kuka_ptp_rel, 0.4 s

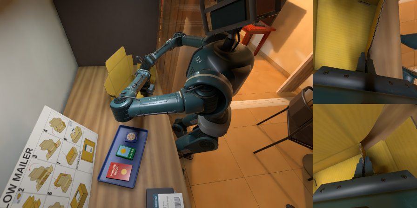R joints 74 31 -94 103 44 -76 87, 515 -100 52, 49 -3 -87, -11 -99 -3, 4. L joints 77 29 -98 110 74 -69 0, 382 26 40, 3 -20 -98, -99 -11 -1, 3. Torso joints 408. Base. Camera 84 662 743, 22 -63 -74, -92 -39 6

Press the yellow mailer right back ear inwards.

R: PTP_REL {A1 -1.22, A2 1.05, A3 0.17, A4 0.59, A5 -0.44, A6 1.75, A7 0.33}
R: GRIP(3.6)
L: PTP_REL {A1 -0.01, A2 0.00, A3 0.00, A4 -0.08, A5 0.04, A6 0.03, A7 -0.08}
